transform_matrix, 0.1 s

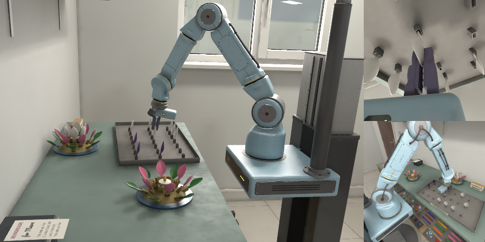R 469 -212 76, 16 -4 -99, 97 -16 17, 3. Base. Camera 580 1236 508, -15 -95 -27, -99 14 4
matrix: 0.165 0.973 0.161 0.469 0.986 -0.160 -0.043 -0.212 -0.016 0.166 -0.986 0.076; gripper: 0.003
base: 0.000 0.000 0.000

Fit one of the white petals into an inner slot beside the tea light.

matrix: 0.165 0.973 0.161 0.469 0.986 -0.161 -0.042 -0.212 -0.015 0.165 -0.986 0.089; gripper: 0.000
